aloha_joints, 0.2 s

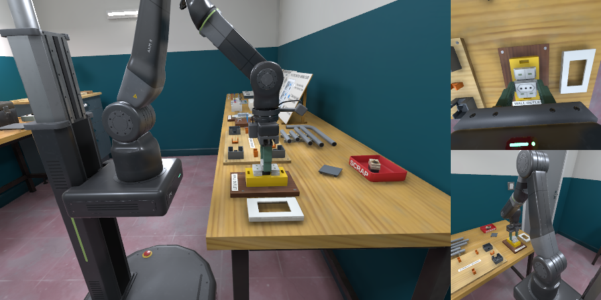R joints 4 31 103 0 45 -5, 459 -92 871, 2 0 -100, 1 -100 0, 47. Torso joints 408. Base. Camera 376 -666 1128, -4 93 -35, 100 3 -4
[0.070, 0.539, 1.806, 0.006, 0.779, -0.084, 0.42, 0.408, 0.000, 0.000, 0.000]

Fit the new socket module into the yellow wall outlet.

[0.068, 0.540, 1.811, 0.006, 0.773, -0.082, 0.33, 0.408, 0.000, 0.000, 0.000]
